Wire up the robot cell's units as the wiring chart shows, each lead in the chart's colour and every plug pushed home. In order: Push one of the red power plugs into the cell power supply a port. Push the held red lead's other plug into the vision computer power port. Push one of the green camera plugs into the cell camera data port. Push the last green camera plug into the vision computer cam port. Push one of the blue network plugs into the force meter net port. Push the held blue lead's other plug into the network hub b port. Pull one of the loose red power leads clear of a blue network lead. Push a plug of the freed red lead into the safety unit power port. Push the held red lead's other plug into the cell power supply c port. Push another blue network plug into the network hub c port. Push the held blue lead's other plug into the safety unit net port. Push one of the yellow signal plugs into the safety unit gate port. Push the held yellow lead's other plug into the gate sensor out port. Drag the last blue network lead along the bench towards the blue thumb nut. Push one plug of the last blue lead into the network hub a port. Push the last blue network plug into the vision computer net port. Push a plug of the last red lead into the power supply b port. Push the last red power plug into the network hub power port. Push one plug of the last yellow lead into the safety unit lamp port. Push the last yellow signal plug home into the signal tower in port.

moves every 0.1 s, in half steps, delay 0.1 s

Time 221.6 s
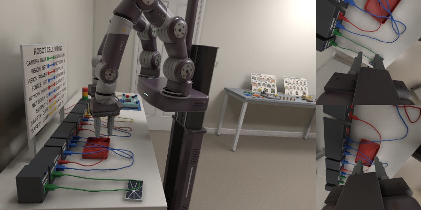C517 R442584480499600499585501553036e464467512 L462584420499600500591501541036e486461435

R512486514501518499500 L520486505500518497500
L506496503
hold
hold
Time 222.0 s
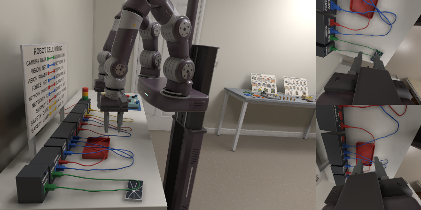C517 R444582482500600500590500543036e466465513 L466582421500600500595500530036e488460436

hold
L503498503500502500500 B500496499
B500490498
B500483497
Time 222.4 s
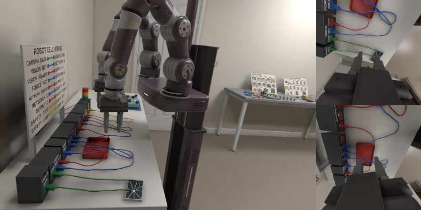C517 R444582483500600500590500543036e465465515 L466582422500600500596500529036e487460438

L499496507 B500476495
B501469494
B501462492
B500456491
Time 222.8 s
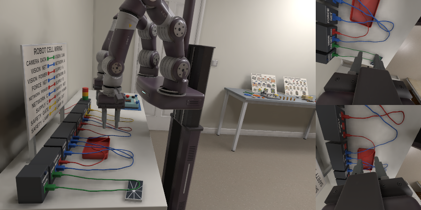C517 R439582495500600500591500542036e460465528 L460581434500600500596500527036e481460451

B500451490
B501445489
B501441488
B500437487
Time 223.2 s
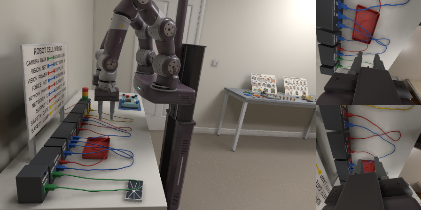C517 R431581519500600500592500539036e453465552 L450582456500600500597500524036e471460474

B500434487
B500431486
B500430486
B501428485
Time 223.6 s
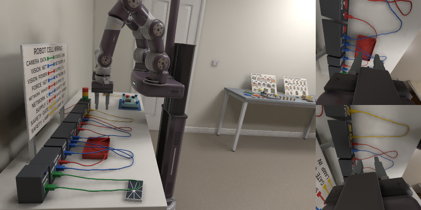C517 R421582550500600500594500535036e445465583 L438582487500600500598500520036e460460504

B501428485
B500428486
B500429486
B500431486
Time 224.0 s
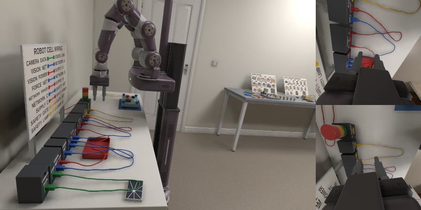C517 R412582584500600500595500531036e437465616 L426582520500600500599500516036e449460536

B500434486
B500438487
B501441488
B501445489
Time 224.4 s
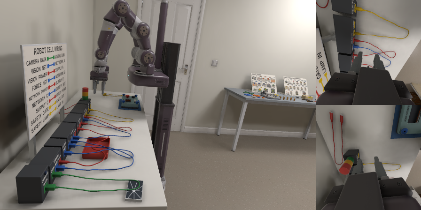C517 R406582615500600500596500527036e432465645 L417581551500600500599500512036e440460565

B500450490
B500456491
B501462493
B501469494
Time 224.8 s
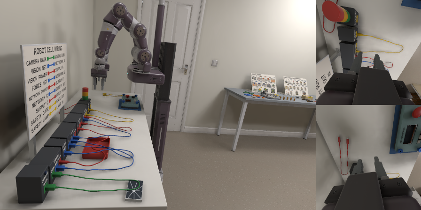C517 R402582638500600500597500524036e429465666 L411581574500600500600500509036e435460586

B500476495
B500483496
B500489498
hold
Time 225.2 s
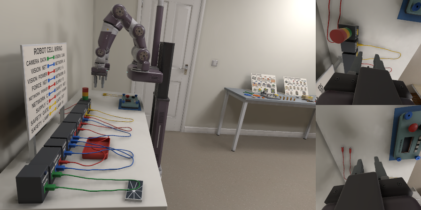C517 R400582649500600500597500523036e428465674 L408581584500600500600500508036e433460595

hold
hold
hold
hold
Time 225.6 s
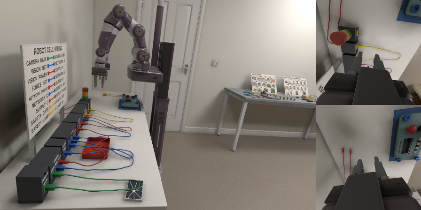C517 R400582649500600500597500523036e428465675 L409582584500600500600500508036e433460595

hold
R491510498500504500500 L485498502500502500500
R477524490500510500500 L462498503500506500500
R455544481500516500500 L432500503500510500500
